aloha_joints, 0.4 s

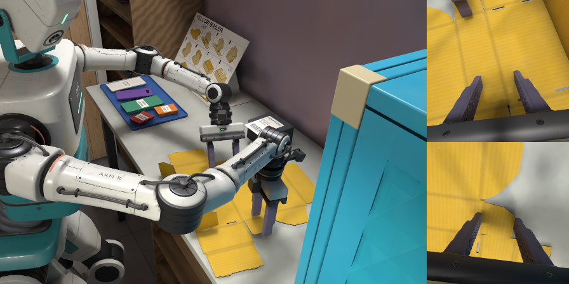R joints 80 23 -86 65 83 -86 36, 572 -151 23, 0 3 -100, 11 -99 -3, 61. L joints 72 32 -82 82 97 -63 -46, 519 41 19, 0 -51 -86, -100 0 0, 60. Torso joints 326. Base. Camera 285 -853 780, 17 81 -56, 98 -19 2
[1.256, 0.557, -1.439, 1.435, 1.684, -1.101, -0.801, 0.47, 1.401, 0.404, -1.500, 1.141, 1.453, -1.494, 0.624, 0.48, 0.326, 0.000, 0.000, 0.000]

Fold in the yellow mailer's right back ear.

[1.246, 0.552, -1.448, 1.429, 1.677, -1.094, -0.803, 0.47, 1.436, 0.371, -1.473, 1.143, 1.478, -1.538, 0.656, 0.47, 0.326, 0.000, 0.000, 0.000]
